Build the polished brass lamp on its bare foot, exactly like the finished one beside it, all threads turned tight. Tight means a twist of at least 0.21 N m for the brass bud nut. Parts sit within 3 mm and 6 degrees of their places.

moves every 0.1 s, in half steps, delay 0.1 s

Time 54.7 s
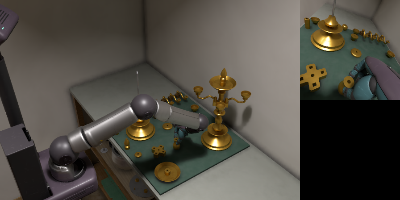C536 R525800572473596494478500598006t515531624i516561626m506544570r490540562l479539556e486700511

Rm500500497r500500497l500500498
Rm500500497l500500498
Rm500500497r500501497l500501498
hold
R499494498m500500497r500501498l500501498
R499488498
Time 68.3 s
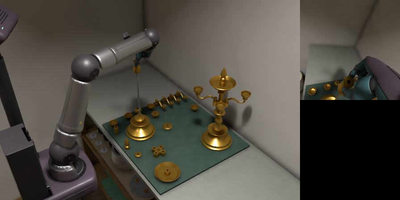C536 R478706607471595505504496600007t517530624i516560625m507545563r490543556l478542551e438654509

R501558496
R501578496
R501598496
R501614496
R499624496
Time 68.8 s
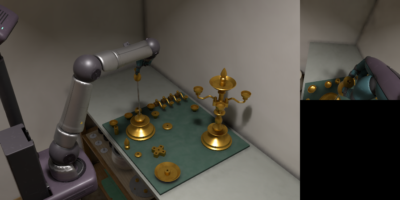C536 R478719607471595505504496600007t517530624i516560625m507545563r490543556l478542551e440655509

R499628496e531518521
R498630494
R498630494
R498630494
R499624496
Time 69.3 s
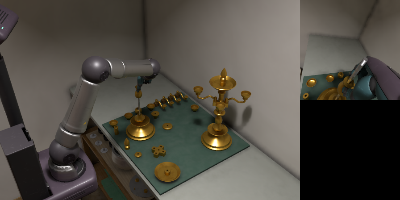C536 R478747607470595505504496600007t517530624i516560625m507545563r490543556l478542551e449660514

R499616496
R499592496
R499568496
R501544496
R501530496
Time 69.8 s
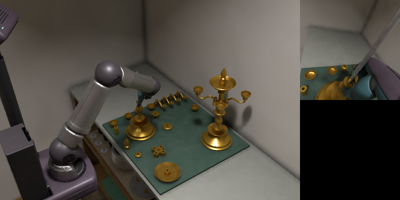C536 R478766607471595505504496600007t517530624i516560625m507545563r490543556l478542551e457666517

R499518496
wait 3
R499502496t502515496i502487496
Rt501509498i500495499
Rt500492503i498514503m500500502r500499502l500500501
Rt498472502i498527502m500500505
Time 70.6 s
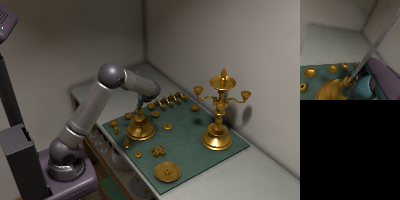C536 R478770606471595505504496600008t517531624i516561626m507545563r490543556l478542551e459668518

Rt499464500i499536499m500497508r500496506l501498505
R499498498t499470497i500530496m500499508r500499505l501498504
Rt500481496i501519496m500500506r500499504l501498506
Rr500500502
Rr500500502l500499504
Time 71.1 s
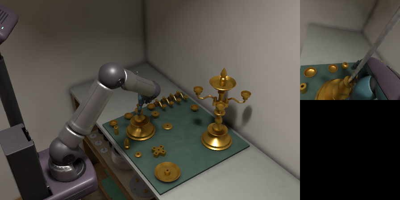C536 R478771606471595505504496600065t516493624i515603625m507543572r490541562l479540556e459668518

Rr500500502l500500502
R501496497t500510501i500495501m500500501r500500503
R514486497t500516500i500489502
R528474496t500516497i500487501
R549460495500502500500t499512491i499487495
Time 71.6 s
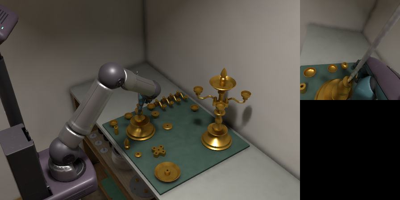C536 R479770606471595505504496600055t516501624i515597625m507544574r490540566l478539560e459668518

R568456495500504500500t499506493i499489489
R579474495498512501500t499503494i500494492
R582502498498518501500t500504492i500496492
R587542501498530501500t500503497i500499500
R591574506498540501500t500509497i501492498m500500498r500500498l500500498
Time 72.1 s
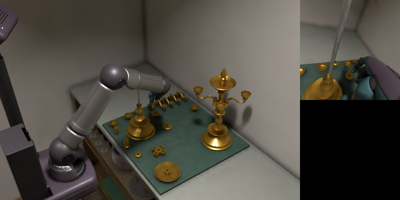C536 R493766606471595506511497599036t515512612i515582614m507544574r490540566l478539560e460669518

R596596506496548501500t500503499i500498499m499500500r500499500l501500500
R598606507496550501500t501506498i501494498m500500498r500500498l501500498
R594608507496550501500t501508498i501492498m500500497r500500497l501500497
R583606507498546501500e541574538
R561606510500536500500t500504499i500497499m500500497r500500497l500500497e538572535
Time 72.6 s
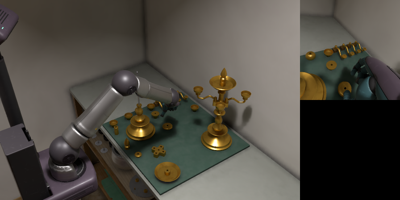C536 R512784608472595513541500591021t516522610i516572612m506544571r490540563l479539557e469680523

R536604511500526500500t499492501i499509500m500500503r500500503l500500503
R512588511t499489500i499510498r500500502l500499503
R499568509500508500500m500500504r500500502
R493540505r500500502l500500501
R494520502i500501500
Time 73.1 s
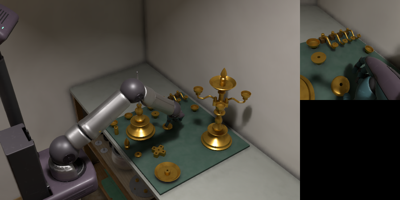C536 R518802611473595516553500585033t515514609i515580610m506544574r490540564l479538559e476693529

hold
hold
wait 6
R496510501
R493522505
R490536508
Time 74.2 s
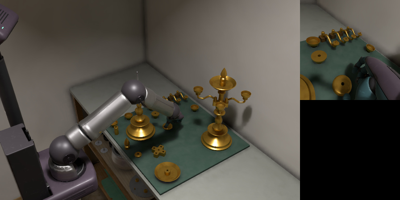C536 R517804611474595516554500584034t515513609i515581610m506544574r490540566l479539559e477695529

R488540508
R487534507
R491526503
R492520501
R496516499
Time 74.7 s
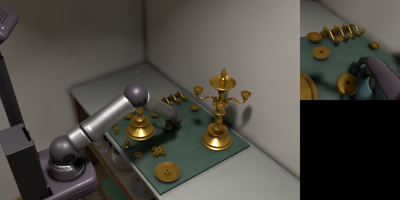C536 R515811613474595516554500584034t515513609i515581610m506544574r490540566l479539559e479700530

R496510499
hold
hold
Ri500499500
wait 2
R497500499t501506499i501494499m500500499r500501499
Rt501511498i501489498m500500497r500500497l500501498
Rt501516497i502484496l501500497
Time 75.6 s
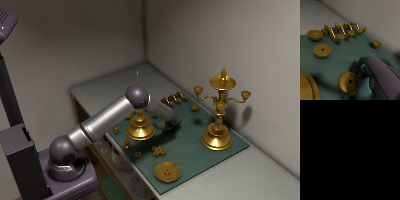C536 R515813613474595516554500584033t515514609i515580610m506544574r490540565l479539559e480701530

Rm500500497r500500497l501501497
Rt502515497i502486496m500500497r500500497l501501498
Rm500500497r500500497l500500498
Rm500500497r500500497l500500498
hold
Rm500500497r500501497l500501498
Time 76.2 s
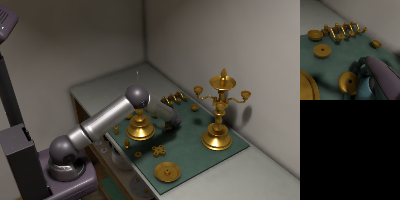C536 R515813613474595516554500584032t515515609i515579610m506544568r491540559l479540554e480701530

hold
Rm500500497l500501498
R497498499m500500497r499501499
R497496499
R497494499
Rm500501499r500501499l500501499
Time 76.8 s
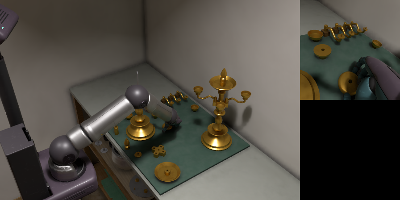C536 R514813613474595516554500584032t515515609i515579610m506544563r490541557l478541552e480701530

R499490498
R499486498
R499474498
R497456499
R494428500501498497500
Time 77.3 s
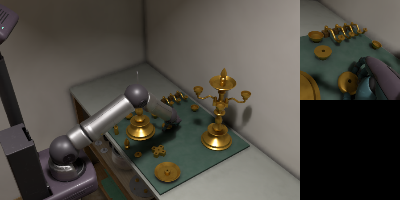C536 R514812614474595516554500584032t515515609i515579610m506545562r490542556l478542551e479700530

R488402502501494497500
R480374505500488500500
R471356508500484500500
R467342510500482500500e426412501
R464338506500484500500
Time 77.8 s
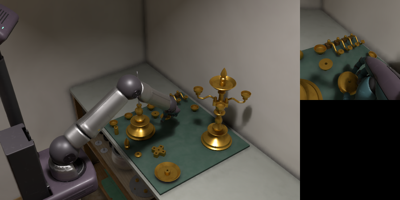C536 R512793615474595516549499587031t515515609i515579610m506545562r490542556l478542551e471687530

R464334500498484501500
R466332495498486501500
R467332486498488501500
R468332482501492502500
R468334475501494502500
